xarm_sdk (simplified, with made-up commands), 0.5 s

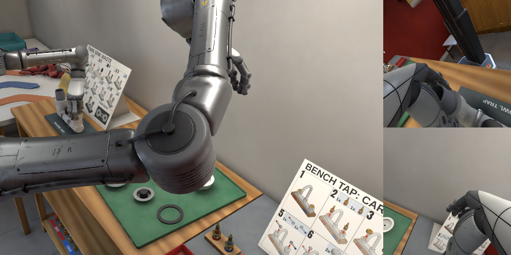R 668 -140 489, 0 0 -100, 100 0 0, 104, tips 9 -10 133, 25 112 135, 7 113 135, -11 113 131. L 438 589 108, 0 0 -100, 37 93 0, 49, tips 13 -17 134, 26 -83 136, 6 -82 136, -11 -46 60. Base. Camera 239 -785 843, 42 75 -51, 88 -46 5
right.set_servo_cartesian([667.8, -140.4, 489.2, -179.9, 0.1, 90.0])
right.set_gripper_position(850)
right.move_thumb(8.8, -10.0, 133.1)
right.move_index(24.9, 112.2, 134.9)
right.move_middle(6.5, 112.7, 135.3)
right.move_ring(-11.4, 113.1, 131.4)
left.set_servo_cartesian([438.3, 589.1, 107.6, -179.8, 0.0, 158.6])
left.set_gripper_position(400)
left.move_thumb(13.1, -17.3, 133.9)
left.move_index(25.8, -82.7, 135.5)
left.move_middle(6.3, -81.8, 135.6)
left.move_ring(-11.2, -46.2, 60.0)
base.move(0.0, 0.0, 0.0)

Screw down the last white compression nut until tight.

right.set_servo_cartesian([667.5, -140.1, 489.4, -179.9, 0.0, 90.0])
left.set_servo_cartesian([437.7, 591.6, 108.1, -180.1, -0.4, 176.5])
left.set_gripper_position(448)
left.move_thumb(12.9, -13.1, 133.8)
left.move_index(25.9, -86.6, 135.5)
left.move_middle(6.3, -85.2, 135.9)
left.move_ring(-10.9, -46.0, 60.2)
